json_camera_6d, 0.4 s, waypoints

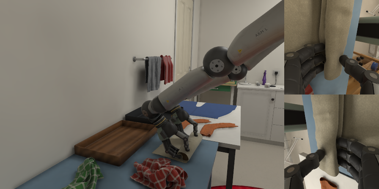R 259 216 1034, 48 84 -24, -72 53 45, 22, tips 0 -22 144, 23 18 146, 0 18 147, -23 18 146. L 177 248 874, 61 79 1, 71 -54 -46, 28, tips 0 24 144, 23 -21 146, 0 -22 146, -23 -19 146. Camera 448, 0 -98 -19
{"right": {"position": [0.259, 0.216, 1.034], "rotation": [-0.507, 0.048, -0.861, -0.716, 0.533, 0.451], "gripper": 0.022, "thumb": [0.000, -0.022, 0.144], "index": [0.023, 0.018, 0.146], "middle": [0.000, 0.018, 0.147], "ring": [-0.023, 0.018, 0.146]}, "left": {"position": [0.177, 0.248, 0.874], "rotation": [0.358, -0.286, 0.889, 0.707, -0.538, -0.458], "gripper": 0.028, "thumb": [0.000, 0.024, 0.144], "index": [0.023, -0.021, 0.146], "middle": [0.000, -0.022, 0.146], "ring": [-0.023, -0.019, 0.146]}}

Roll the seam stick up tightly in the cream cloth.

{"right": {"position": [0.258, 0.218, 1.034], "rotation": [-0.508, 0.050, -0.860, -0.715, 0.532, 0.453], "gripper": 0.022, "thumb": [0.000, -0.022, 0.145], "index": [0.023, 0.019, 0.146], "middle": [0.000, 0.018, 0.146], "ring": [-0.023, 0.019, 0.146]}, "left": {"position": [0.175, 0.249, 0.876], "rotation": [0.359, -0.285, 0.889, 0.708, -0.537, -0.458], "gripper": 0.027, "thumb": [0.000, 0.023, 0.144], "index": [0.023, -0.021, 0.146], "middle": [0.000, -0.021, 0.147], "ring": [-0.023, -0.020, 0.146]}}
